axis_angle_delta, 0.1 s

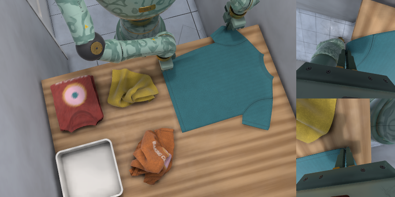R 253 36 27, 1 -1 -100, -100 0 -1, 6. L 157 363 36, -1 0 -100, 100 0 -1, 6. Base. Camera 701 -133 1302, -24 5 -97, 26 97 -1

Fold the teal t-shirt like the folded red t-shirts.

right position: -3.0 0.0 0.0; rotation: -0.31 0.93 0.21 0.1; gripper: 0.7
left position: -2.9 -0.1 0.0; rotation: -0.29 0.81 -0.51 0.1; gripper: 0.7
base: 0.0 0.0 0.0
